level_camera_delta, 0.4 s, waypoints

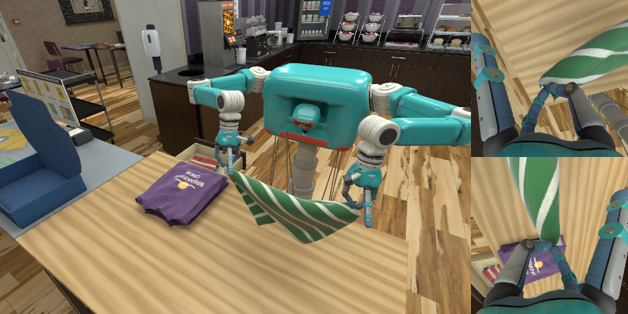R -40 490 698, -8 97 -21, -99 -11 -13, 0, tips 0 -4 121, 96 0 108, 0 9 122, -95 0 110. L 318 496 500, -9 98 -15, -99 -7 13, 0, tips 0 4 122, 95 0 109, 0 -9 122, -96 0 108. Base. Camera 1590, -1 55 84, 100 2 0

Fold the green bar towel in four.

R500500500t500505498i500500501m500490495r498500499 L500500500t500495497i502500498m500509495r500500500 B500500500
